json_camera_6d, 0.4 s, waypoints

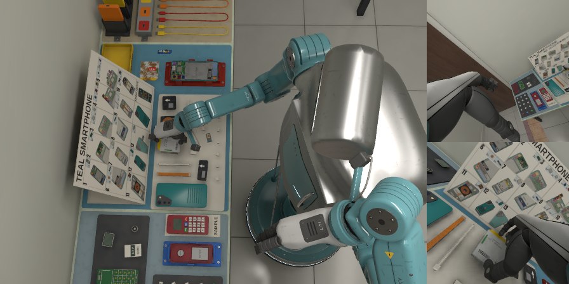R -147 -2 1513, 3 36 93, -100 -7 6, 42, tips 15 8 117, 15 85 117, 6 45 63. L 140 161 798, 4 31 95, 97 -24 4, 96, tips 15 12 123, 21 -106 124, 4 -106 125. Base. Camera 2296, -4 -32 -95
{"right": {"position": [-0.147, -0.002, 1.513], "rotation": [-0.090, 0.928, -0.360, -0.995, -0.074, 0.060], "gripper": 0.042, "thumb": [0.015, 0.008, 0.117], "index": [0.015, 0.085, 0.117], "middle": [0.006, 0.045, 0.063]}, "left": {"position": [0.140, 0.161, 0.798], "rotation": [-0.239, -0.919, 0.313, 0.970, -0.239, 0.041], "gripper": 0.096, "thumb": [0.015, 0.012, 0.123], "index": [0.021, -0.106, 0.124], "middle": [0.004, -0.106, 0.125]}, "base": [0.000, 0.000, 0.000]}

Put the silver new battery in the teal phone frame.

{"right": {"position": [-0.098, -0.152, 1.536], "rotation": [-0.055, 0.929, -0.367, -0.998, -0.039, 0.052], "gripper": 0.027, "thumb": [0.015, 0.020, 0.115], "index": [0.016, 0.073, 0.115], "middle": [0.006, 0.045, 0.063]}, "left": {"position": [0.140, 0.161, 0.798], "rotation": [-0.239, -0.919, 0.313, 0.970, -0.239, 0.041], "gripper": 0.096, "thumb": [0.015, 0.012, 0.123], "index": [0.021, -0.106, 0.124], "middle": [0.004, -0.106, 0.125]}, "base": [0.000, 0.000, 0.000]}
